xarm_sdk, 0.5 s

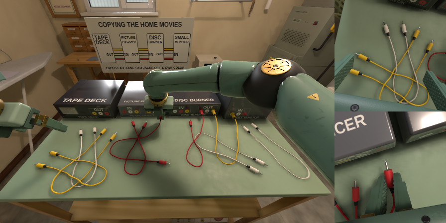R 600 30 50, 25 -2 -97, -6 -100 1, 12. L 426 366 171, 43 -1 -90, -1 -100 1, 110. Base. Head 0 41. Camera 178 0 453, 75 0 -66, 0 -100 0
right.set_servo_cartesian([600.3, 30.0, 49.7, 179.6, -14.7, -3.1])
right.set_gripper_position(90)
left.set_servo_cartesian([426.0, 365.8, 170.7, 179.6, -25.7, -0.2])
left.set_gripper_position(850)
base.move(0.0, 0.0, 0.0)
head.move(0.0, 41.4)

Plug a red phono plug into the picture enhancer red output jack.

right.set_servo_cartesian([606.1, 30.9, 45.3, 179.6, -15.0, 0.0])
right.set_gripper_position(0)
left.set_servo_cartesian([425.9, 366.0, 170.6, 179.6, -25.7, -0.2])
base.move(0.2, 0.0, 0.0)
